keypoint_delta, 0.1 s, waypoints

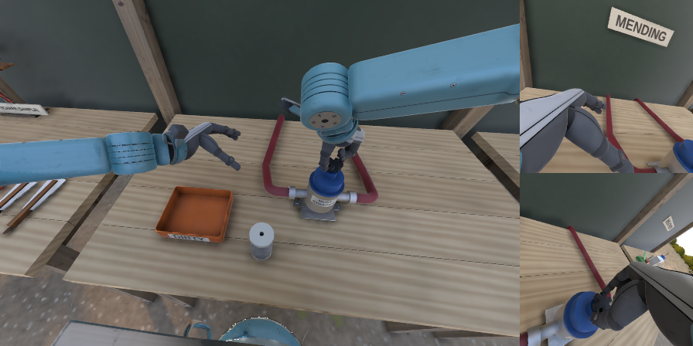R 176 331 318, 1 100 0, 87 -1 49, 23, tips 15 20 124, 15 73 125, 6 43 74. L -61 330 365, 82 57 7, 9 0 -100, 96, tips 15 12 123, 21 -106 124, 4 -106 125. Base. Camera 522, 0 76 65, 100 0 0

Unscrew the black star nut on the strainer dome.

R500501500513499498486499501t501508499i501490499m500500500 L500499500 B500500500
